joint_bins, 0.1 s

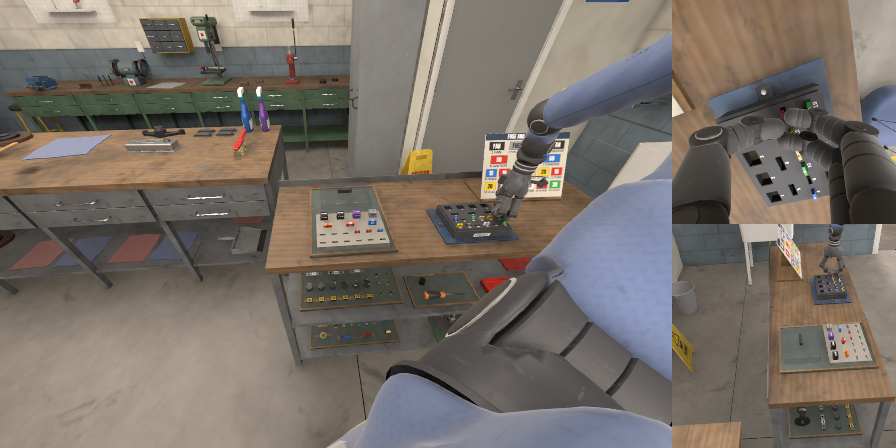R joints 12 125 -59 99 -41 26 -35, 316 -952 68, 2 -2 -100, -57 82 -3, 0, tips 0 -11 159, 15 9 160, -15 3 158. Torso joints 647. Base. Head -37 40. Camera 118 -61 612, 61 -46 -65, -61 -80 0

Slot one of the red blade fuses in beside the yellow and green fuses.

128 128 128 128 128 128 128 0 128 128 128 128 128 128 128 128 128 128 128 128 128 128 128
